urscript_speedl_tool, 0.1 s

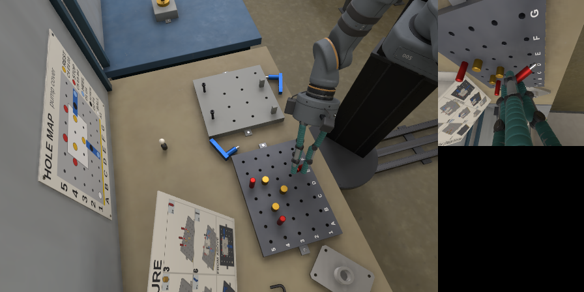R 189 662 284, -16 79 -59, 72 50 48, 19. Base. Camera 1606, -4 88 47, 100 4 0

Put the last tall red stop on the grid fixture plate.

speedl(in_tool([-0.064, -0.013, 0.008, 0.65, -0.40, -0.57]), a=5)
rq_move(223)
set_base([0.000, 0.000, 0.00])
